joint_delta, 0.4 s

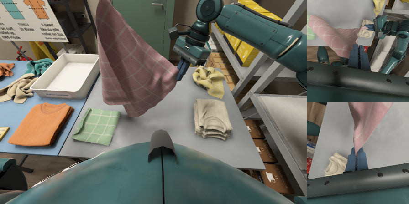R joints 86 28 -76 85 103 -95 -66, 472 -70 1050, -20 27 -94, 82 57 -1, 2. L joints 113 41 -71 88 121 -96 -119, 448 126 1293, 8 -49 -87, 1 -87 49, 2. Torso joints 428. Base. Head 3 51. Camera 105 4 1350, 63 3 -78, 5 -100 0

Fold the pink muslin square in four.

R558505494511462475575498 L537519454504454514634498 B500500500
